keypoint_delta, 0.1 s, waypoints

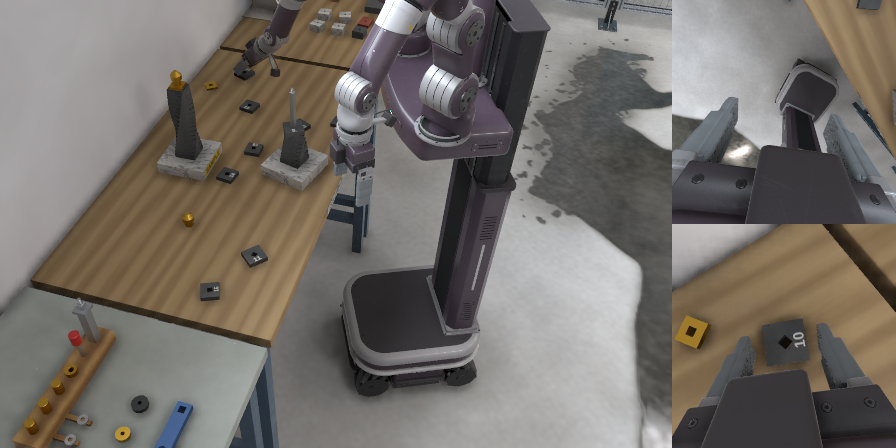R -283 1183 1940, -52 74 42, 62 0 78, 68. L 49 901 1022, -1 100 0, -43 0 90, 94. Base. Camera 1224, 1 71 71, 100 -2 0

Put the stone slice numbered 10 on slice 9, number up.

R500501500499500502501501500 L500500499501501501500501500 B500500500
